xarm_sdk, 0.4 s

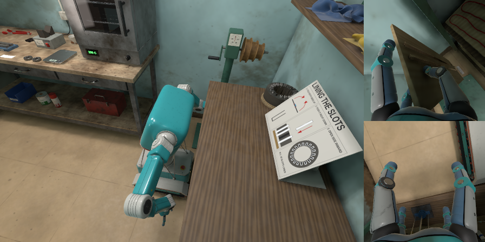R 103 -470 358, -25 1 -97, 86 45 -22, 126, tips 0 -73 123, 72 0 123, 0 72 123, -72 0 123. L 643 378 555, 79 9 -61, 4 -99 -9, 3, tips 0 5 122, 75 0 122, 0 -12 122, -88 0 115. Base. Camera 271 -837 1605, -11 70 -71, 98 19 3
right.set_servo_cartesian([103.3, -469.6, 358.4, -167.3, -7.3, 116.0])
right.set_gripper_position(850)
right.move_thumb(0.0, -72.6, 123.2)
right.move_index(72.4, 0.0, 123.3)
right.move_middle(0.0, 72.4, 123.3)
right.move_ring(-72.4, 0.0, 123.3)
left.set_servo_cartesian([642.9, 378.5, 554.9, -171.5, -51.8, -4.2])
left.set_gripper_position(23)
left.move_thumb(0.0, 5.2, 122.4)
left.move_index(75.3, 0.0, 121.8)
left.move_middle(0.0, -11.6, 122.4)
left.move_ring(-88.5, 0.0, 115.1)
base.move(0.0, 0.0, 0.0)

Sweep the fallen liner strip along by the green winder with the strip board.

right.set_servo_cartesian([103.1, -469.7, 358.3, -167.4, -7.2, 116.0])
right.move_thumb(0.0, -72.5, 123.2)
right.move_index(72.3, 0.0, 123.3)
right.move_middle(0.0, 72.3, 123.3)
right.move_ring(-72.3, 0.0, 123.3)
left.set_servo_cartesian([679.1, 383.9, 544.7, -170.6, -52.7, -9.6])
left.set_gripper_position(0)
left.move_thumb(0.0, -18.2, 104.0)
left.move_index(75.0, 0.0, 121.9)
left.move_middle(0.0, 22.4, 92.4)
left.move_ring(-84.3, 0.0, 118.3)
